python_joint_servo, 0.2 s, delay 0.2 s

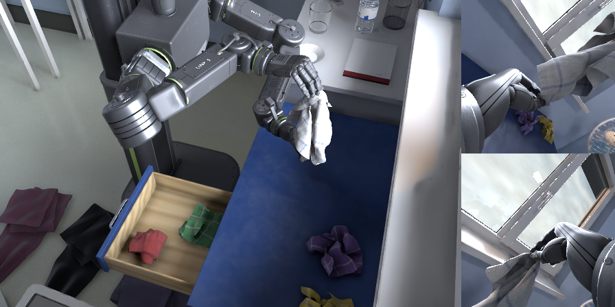R joints 142 58 -116 133 34 -79 91, 525 -225 534, 75 -15 -64, 63 -13 77, 0, tips 12 35 105, 18 44 106, 2 42 107, -11 39 102, -24 40 92. L joints 71 6 -100 95 148 57 17, 515 -216 296, 27 -96 9, -96 -27 0, 0, tips 13 -35 104, 20 -42 105, 2 -38 106, -10 -38 102, -23 -40 92. Torso joints 564. Base. Camera 606 -992 1217, -23 60 -77, 95 32 -3
right.servo_j([2.475, 1.021, -2.019, 2.319, 0.601, -1.381, 1.597])
right.gripper.move(0.000)
right.move_thumb(0.012, 0.035, 0.105)
right.move_index(0.018, 0.044, 0.106)
right.move_middle(0.002, 0.042, 0.107)
right.move_ring(-0.011, 0.039, 0.102)
right.move_little(-0.024, 0.040, 0.092)
left.servo_j([1.243, 0.101, -1.751, 1.663, 2.589, 0.996, 0.303])
left.gripper.move(0.000)
left.move_thumb(0.013, -0.035, 0.104)
left.move_index(0.020, -0.042, 0.105)
left.move_middle(0.002, -0.038, 0.106)
left.move_ring(-0.010, -0.038, 0.102)
left.move_little(-0.023, -0.040, 0.092)
torso.move(0.564)
base.move(0.000, 0.000, 0.000)

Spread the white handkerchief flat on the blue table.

right.servo_j([2.476, 1.220, -2.026, 2.324, 0.600, -1.159, 1.459])
right.move_thumb(0.015, 0.057, 0.096)
right.move_index(0.017, 0.032, 0.101)
right.move_middle(0.004, 0.033, 0.102)
right.move_little(-0.023, 0.041, 0.092)
left.servo_j([1.325, 0.247, -1.732, 1.684, 2.484, 0.595, 0.442])
left.move_thumb(0.015, -0.056, 0.094)
left.move_index(0.016, -0.030, 0.101)
left.move_middle(0.004, -0.032, 0.102)
left.move_ring(-0.010, -0.039, 0.102)
left.move_little(-0.023, -0.041, 0.092)
